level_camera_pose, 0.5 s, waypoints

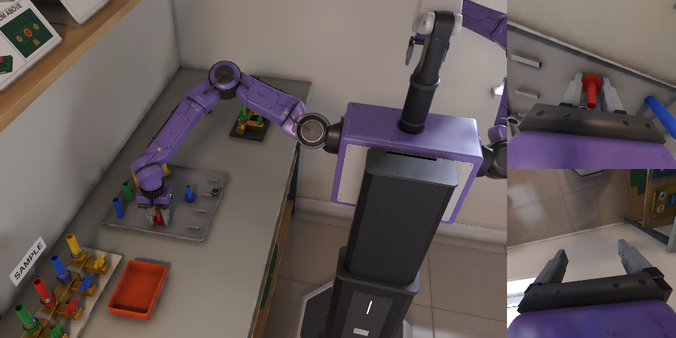R 582 755 1350, 0 100 0, -97 0 26, 94. L -296 1025 879, 0 100 0, -100 0 4, 34. Base. Camera 1046, 0 68 73, 100 1 0
R646689588500600500403500526094 L426756470500600500400500504034 B500500500

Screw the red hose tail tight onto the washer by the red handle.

L429742475500600500400500501000
